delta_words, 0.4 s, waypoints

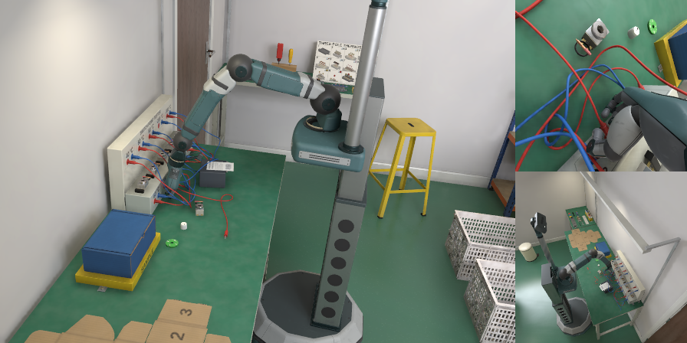R -273 995 1670, -25 78 58, -12 57 -81, 14, tips 17 27 106, 17 67 107, 6 44 70. Base. Camera 1824, 4 47 88, 100 -8 0

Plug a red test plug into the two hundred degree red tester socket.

R right 3 close 1t500500500i500499501m500500504
